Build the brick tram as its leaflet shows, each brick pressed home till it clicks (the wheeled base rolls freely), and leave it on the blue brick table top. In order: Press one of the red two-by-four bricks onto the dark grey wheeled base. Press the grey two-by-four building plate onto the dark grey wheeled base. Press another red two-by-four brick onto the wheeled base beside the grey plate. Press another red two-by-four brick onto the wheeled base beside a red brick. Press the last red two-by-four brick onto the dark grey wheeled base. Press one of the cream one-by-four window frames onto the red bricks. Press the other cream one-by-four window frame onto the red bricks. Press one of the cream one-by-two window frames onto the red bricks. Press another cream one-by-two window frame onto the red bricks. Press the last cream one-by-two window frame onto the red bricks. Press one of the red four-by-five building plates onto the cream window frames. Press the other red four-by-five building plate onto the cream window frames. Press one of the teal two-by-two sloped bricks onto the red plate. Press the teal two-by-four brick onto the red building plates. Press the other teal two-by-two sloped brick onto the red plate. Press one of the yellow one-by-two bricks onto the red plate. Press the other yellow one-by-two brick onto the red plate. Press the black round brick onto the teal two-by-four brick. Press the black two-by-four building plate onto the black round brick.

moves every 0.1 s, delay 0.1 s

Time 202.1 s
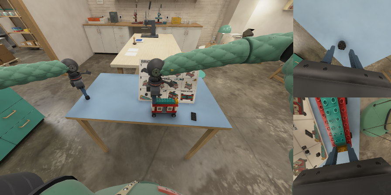C544 R512609356500600500501500400030e634524337 L386623389501600500558499418045e316547285 E506543

L500519499501501501500
L500521499e505499511
L500517498
L500509499
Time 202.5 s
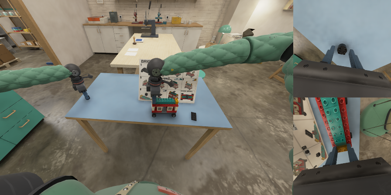C544 R512609356500600500501500400030e634524337 L386631389500600500557500418045e316547286 E506543

L501504498
hold
hold
R501499499500500500510 L500498499500500500475
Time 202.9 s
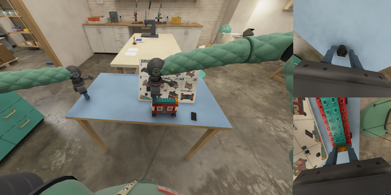C544 R512609356500600500501500400030e634524337 L386633388500600500557500418045e316547286 E506543

hold
hold
hold
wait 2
R500492499 L501490499
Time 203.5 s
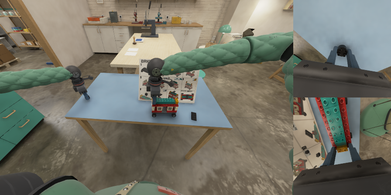C544 R512609356500600500501500400040e634524337 L386633388500600500557500418030e316547286 E506543

R501486499 L501480499
R507485498 L502468499
R516487496500501500537 L503459498
R531490494500503500500 L506455498
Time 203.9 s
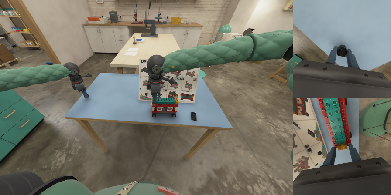C544 R513605356500600500501500400040e635522335 L386626388500600501557500418030e316547285 E506543

R545493492500505500500e535500474 L509457498499501501500
R554496491500507500500e544502466 L514462496499503501500
R557497491500508500500e544505462 L518466495500503500500
R557499490500508500500e543509459 L522472494500503500500
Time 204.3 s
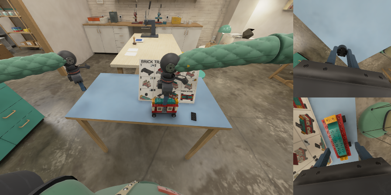C544 R530602353500600500494500400077e650522324 L389610388499600500555501417030e316544285 E506543

R558499490500509499500e543510456 L526475494500503500500
R556500490500509499500e540513456 L531481492499503500500
R553502491500508500500e534512457 L535485491500504500500
R546505492500507500500 L539490491500504500500
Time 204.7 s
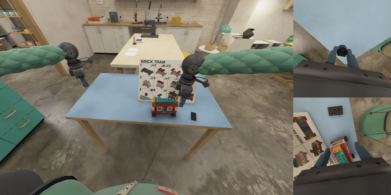C544 R553602350500600500482500402077e669525304 L399600386499600500552500414030e317541289 E506543

R538508493500506499500 L542494490500505500500e514488527
R533512494500505499500 L550497488500506499500e518486532
R528516495499504500500 L557498486500507499500e522485537
R524520496500503500500 L561498485500508500500e526484541
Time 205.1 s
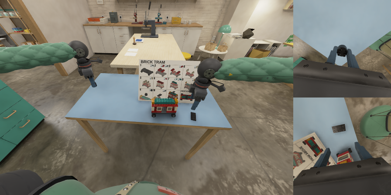C544 R570606347500600500473500404077e680530289 L417598382499600500545501411030e322536299 E506543

R519522496500502500500 L562498486500508500500e529484543
R513524497 L560499485500508500500e532485543
R508524497 L561499485500508499500e535486544
R504519498 L560499485499508499500e538486544
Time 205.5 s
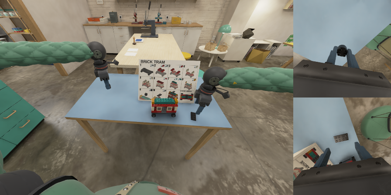C544 R578616346500600500470499405077e684536283 L442597376499600500535501406030e333529315 E506543

R501511499 L559499485499508499500e543486544
R500505499 L560499485500509500500e546488544
L560499485500509500500e548491543
L560498485500508499500e552492541
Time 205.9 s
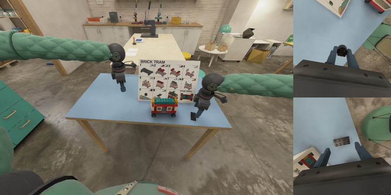C544 R579622346500600500470500405077e684538283 L467597370499600500523500403030e349522332 E506543

L561498485500507499500e554491539
L560499485500507499500e556492536
L558499486500507499500e556495533
L559499486500507499500e558496531
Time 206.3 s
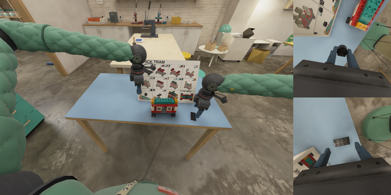C544 R579622346500600500470500405077e684538282 L493597364499600500512500401030e371517348 E506543

L559500486500506499500e560499529
L553502486500505499500e555502524
L545502488501503499500e549503519
L533503491501502499500e537503513
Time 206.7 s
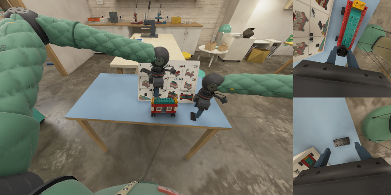C544 R578622345500600500470500405077e683538282 L517598359499600499503499400030e395515359 E506543

L523504494
L511506496500501500500
L503508498
hold
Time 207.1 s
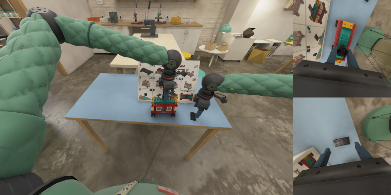C544 R578622345500600500470500405077e683538283 L528600356499600500501500400030e406515363 E506543

L499501499
hold
hold
hold
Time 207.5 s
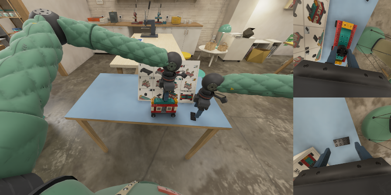C544 R578622345500600500470500405077e683538282 L529602356499600500501500400030e407516363 E506543

hold
R498499500 L498499500
R497499500 L497500500
hold
L498499499
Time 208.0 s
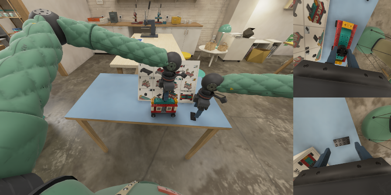C544 R578622346500600500470500405077e683538283 L528602356499600500501500400030e406516363 E506543

hold
hold
R499498499
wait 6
L499499499
L499500499
L499502499
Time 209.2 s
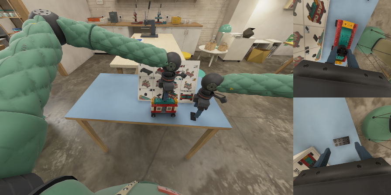C544 R578622346500600500470500405077e683538283 L528602356499600500501500400030e406516363 E506543

L499503499
L499503499
L499502499
L499505499
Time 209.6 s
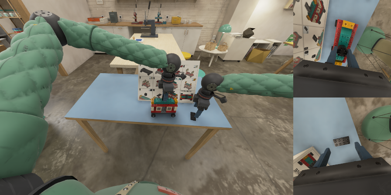C544 R578622346500600500470500405077e683538283 L528604356499600500501500400030e406517364 E506543

L499508499
L499508499
hold
hold
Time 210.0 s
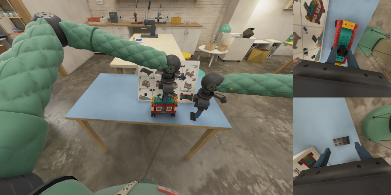C544 R578622346500600500470500405077e683538283 L528605356500600500501500400030e406518364 E506543

hold
hold
hold
R499506500 L499502499
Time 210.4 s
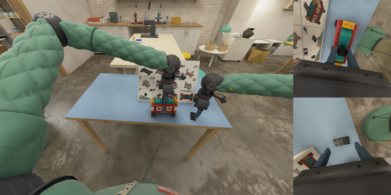C544 R578622346500600500470500405077e683538284 L528605357500600500501500400030e407519364 E506543

R499515500 L499499499
R500523500
R500526499501501500500
R499521499
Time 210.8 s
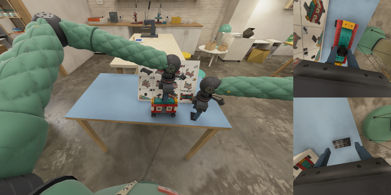C544 R578628346500600499470499405077e683541284 L528605356500600500501500400030e406518364 E506543

R499513499e497503507
R499505499e496501506
hold
hold
